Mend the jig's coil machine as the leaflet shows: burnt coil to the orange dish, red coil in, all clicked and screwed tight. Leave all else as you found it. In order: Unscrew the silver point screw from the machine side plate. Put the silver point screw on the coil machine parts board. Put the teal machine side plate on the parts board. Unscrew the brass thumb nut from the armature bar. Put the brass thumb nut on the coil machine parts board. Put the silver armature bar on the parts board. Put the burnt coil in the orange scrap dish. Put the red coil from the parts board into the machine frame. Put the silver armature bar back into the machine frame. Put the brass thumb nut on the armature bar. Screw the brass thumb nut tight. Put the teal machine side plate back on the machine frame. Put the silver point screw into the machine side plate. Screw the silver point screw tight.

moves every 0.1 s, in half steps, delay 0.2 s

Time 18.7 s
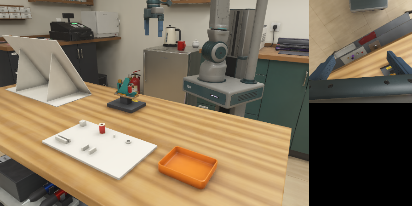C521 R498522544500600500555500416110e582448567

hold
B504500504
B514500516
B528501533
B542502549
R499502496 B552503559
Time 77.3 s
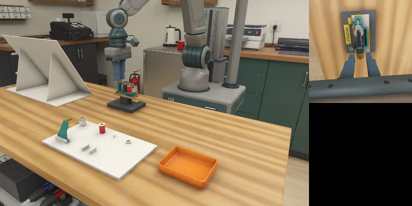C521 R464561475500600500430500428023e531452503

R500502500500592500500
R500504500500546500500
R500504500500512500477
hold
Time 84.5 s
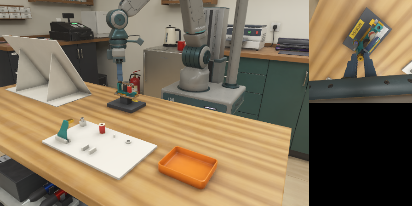C521 R464561475501600500526500403012e529452506

R497500497498378501500
R497500497498376501500
R497500497498376501500
R497500497498378501500
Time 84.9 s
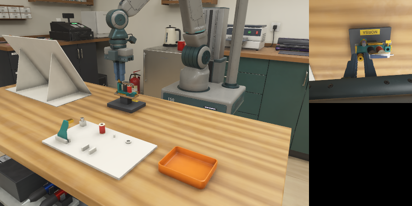C521 R464561475500600501591500460012e528452508

R498500496498378501500
R499500498497378499500
R499498498497378499500
R499498498500380500500
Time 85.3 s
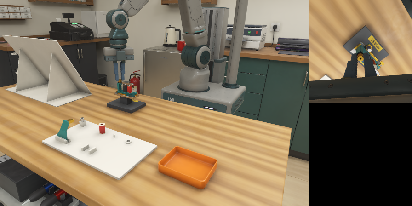C521 R464561475500600500589500546012e527452509

R499498498500388500500
R499498498500430500500
R499498498500474500500
hold
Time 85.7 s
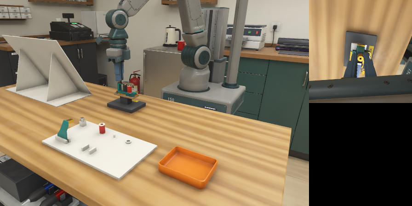C521 R464561475500600500526500597012e526452511

hold
R500498500500500500510
hold
hold
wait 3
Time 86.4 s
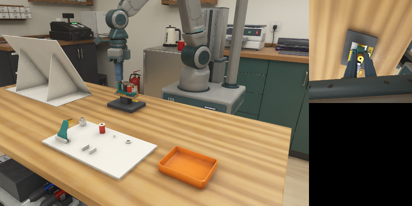C521 R464561475500600500521500598012e526452511

R502498499500508500500
R500498500500550500500
R500498500500594500500
R500500500500614500500
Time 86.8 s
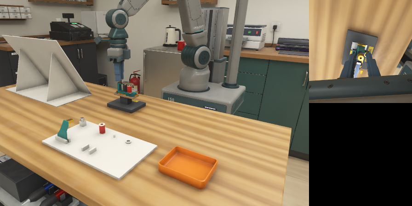C521 R464561475500600500527500596022e527452511

R500500500500620500500
R500500500500622500500
R500500500500620500500
R500500500500620500500
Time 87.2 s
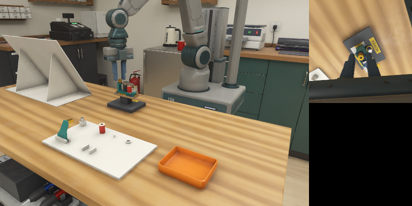C521 R464561475500600500594500533022e528452510

R500500500500620500500
R500500500502622499500
R500500500502622499500
R500500500500620500500
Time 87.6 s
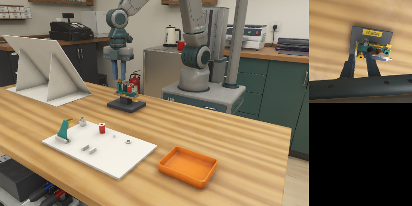C521 R464561475500600500591500458022e528452509

R500500500500620500500
R500500500500620500500
R500500500500622500500
R500500500500622500500
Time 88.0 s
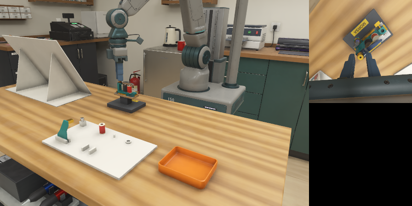C521 R464561475500600500524500403022e529452507

R500500500500620500500
R500500500500620500500
R500500500500620500500
R500500500500620500500
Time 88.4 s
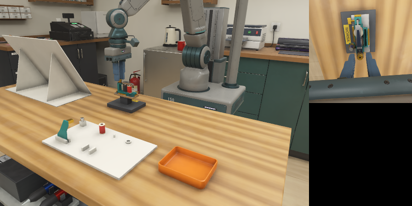C521 R464561475500600500439500421022e530452505

R500500500500612500500
R500502500500570500500
R500504500500526500477
R500504500
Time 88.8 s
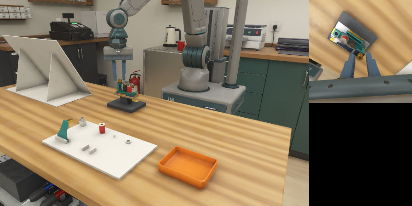C521 R464561475500600500400500494022e531452503

hold
hold
R498502501500490500500
R498502501500450500500
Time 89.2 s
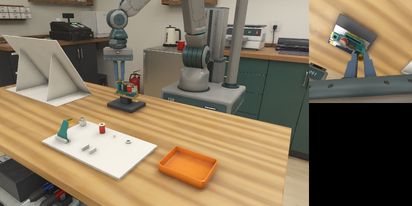C521 R464561475500600500400500496012e531452502

R498502501500408500500
R498502501500384500500
R498502501500378500500
R497502499500378500500
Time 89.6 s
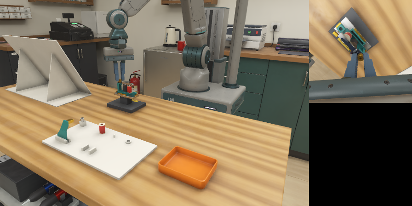C521 R464561475500600500412500453012e531452503

R497502499500378500500
R497502499498378501500
R497502499498378501500
R497502499500376500500
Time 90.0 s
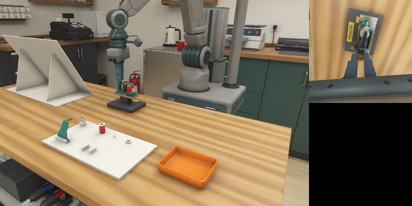C521 R464561475500600500482500402012e529452505

R497502499500376500500
R497502499498378501500
R497502499498378501500
R497502499498378501500
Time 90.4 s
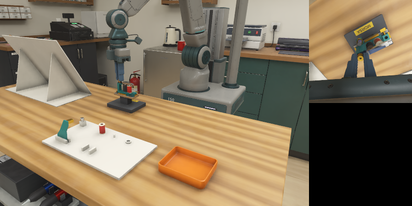C521 R464561475500600500565500424012e528452507

R497502499500376500500
R497502499500376500500
R497500499498378501500
R497500499498378501500
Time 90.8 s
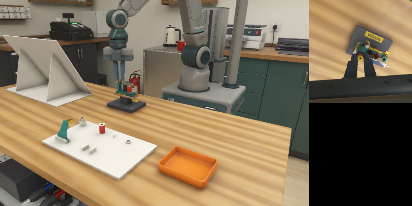C521 R464561475500600500600500504012e527452509

R497500499500378500500
R497500499500378500500
R499498498500388500500
R499498498500430500500
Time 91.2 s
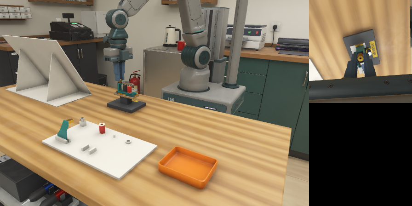C521 R464561475500600500560500580012e527452511

R499498498500472500500
hold
hold
R497498499500500500511
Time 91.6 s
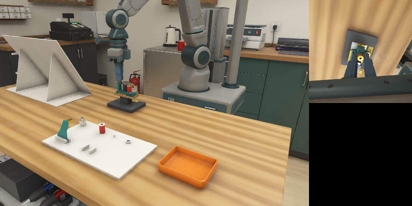C521 R464561475500600500521500598012e526452512

hold
R500500500
hold
R500500500500510500500
R500500500500550500500
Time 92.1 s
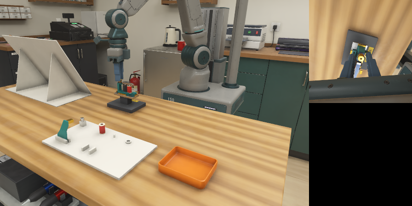C521 R464561475500600500521500598023e526452512

R500498500500592500500
R502498499500614500500
R500498500500620500500
R500500500500622500500
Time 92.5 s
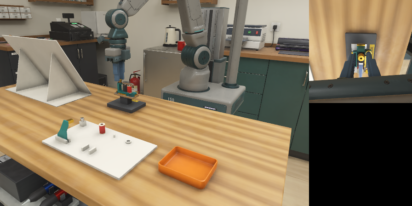C521 R464561475500600500553500585023e526452511

R500500500500620500500
R500500500500620500500
R500500500500622500500
R500500500502622499500
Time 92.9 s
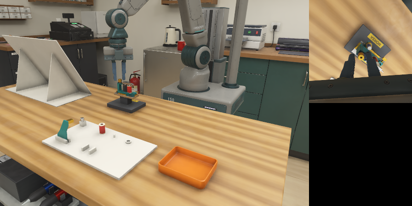C521 R464561475500600500599500512023e527452510

R501500502502620499500
R500500500500620500500
R500500500500620500500
R500500500500622500500
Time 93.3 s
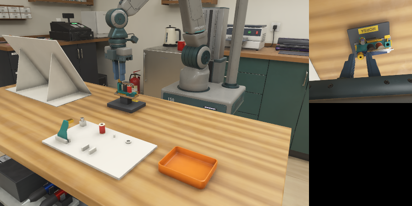C521 R464561475500600500563500423023e529452508

R500500500500622500500
R500500500500620500500
R500500500500620500500
R500500500500620500500e508502483
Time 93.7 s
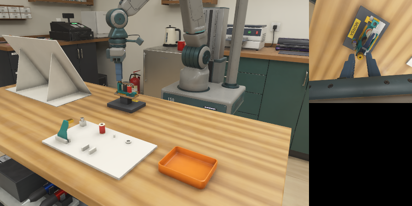C521 R464561475500600500490500401023e529452507

R500500500502620499500
R502500499502620499500
R500502500500612500500
R500504500500570500500
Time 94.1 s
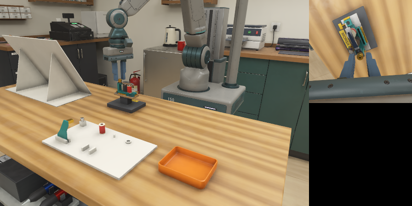C521 R464561475500600500411500455023e531452503

R500504500500526500477
hold
hold
hold
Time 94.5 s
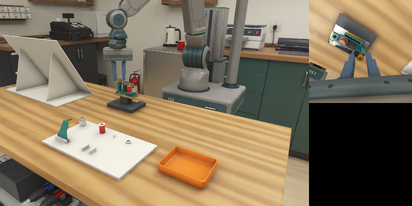C521 R464561475500600500400500496023e531453502

hold
hold
hold
hold
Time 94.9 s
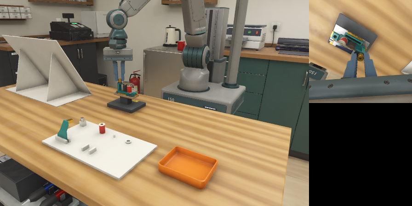C521 R464561475500600500400500495012e531452502

R498500501500492500500
R498500501500452500500
R498500501500406500500
R498500501498384501500
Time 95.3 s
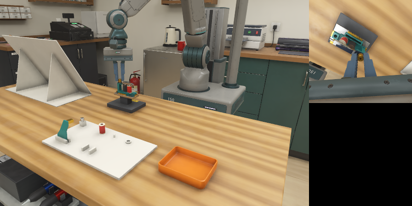C521 R464561475500600500401500489012e531452502

R498500501498380501500
R497500499498378501500
R497500499500378500500
R497500499498378501500
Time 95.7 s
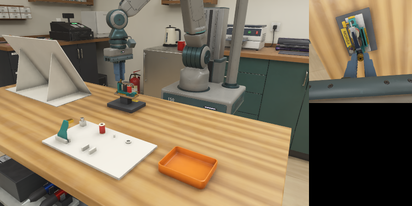C521 R464561475500600500441500419012e530452504

R497500499498378501500
R497500499498378501500
R497500499498378501500
R497500499498378501500
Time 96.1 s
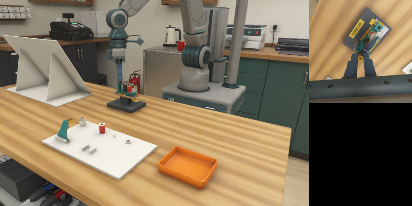C521 R464561475500600500527500404012e529452506

R497500499498380501500
R497500499498380501500
R497500499500378500500
R497500499500378500500
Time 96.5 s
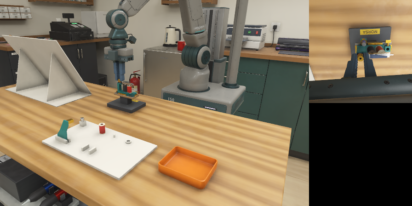C521 R464561475500600500595500470012e528452509

R497500499498378501500
R499500498498378501500
R499498498500378500500
R499498498500380500500
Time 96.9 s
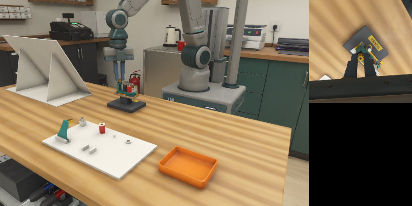C521 R464561475500600500588500547012e527452510

R499498498498390501500
R499498498498430501500
hold
R499498498500496500500
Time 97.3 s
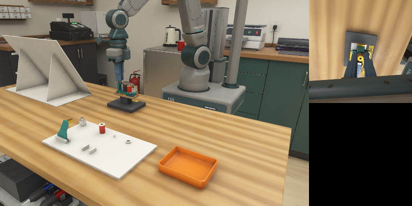C521 R464561475500600500526500597012e526452511

hold
R499498498500500500510
hold
hold
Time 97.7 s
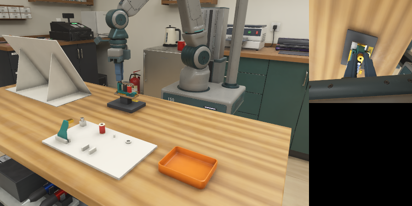C521 R464561475500600500521500598012e526452512

hold
R501500502500510500500
R501500502500550500500
R500498500500592500500
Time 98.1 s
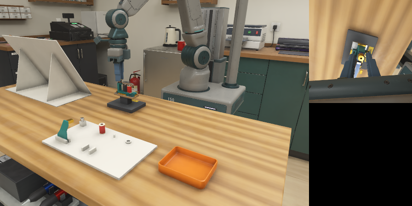C521 R464561475500600500522500598022e526452511

R500498500500614500500
R500498500500620500500
R500500500500622500500
R500500500500622500500
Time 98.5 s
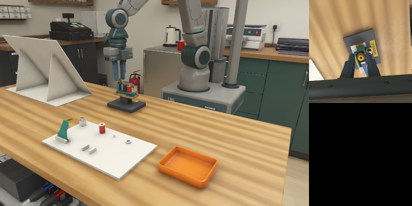C521 R464561475500600500578500563022e527452511

R500500500500620500500
R500500500500620500500
R500500500502620499500
R500500500502622499500
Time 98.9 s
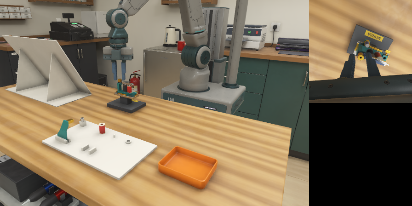C521 R464561475500600499598500479022e528452509

R500500500500622500500
R500500500500620500500
R500500500500620500500
R500500500500620500500
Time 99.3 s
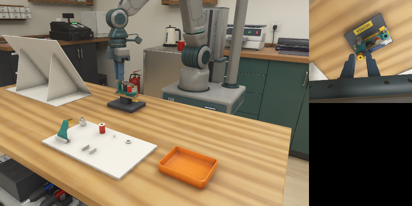C521 R464561475500600500544500410022e529452508

R500500500500622500500
R500500500500622500500
R500500500500620500500
R500500500500620500500
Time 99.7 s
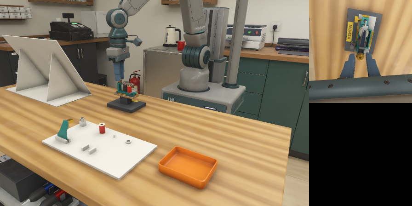C521 R464561475500600500458500409022e530452506

R500500500502620499500
R500502500502612499500
R500504500500570500500
R500504500500526500477
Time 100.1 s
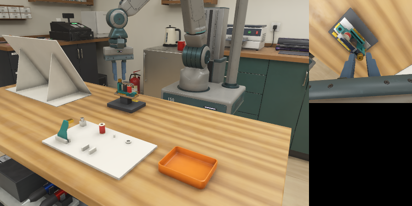C521 R464561475500600500403500475022e531452504

hold
hold
hold
R498500501498490501500
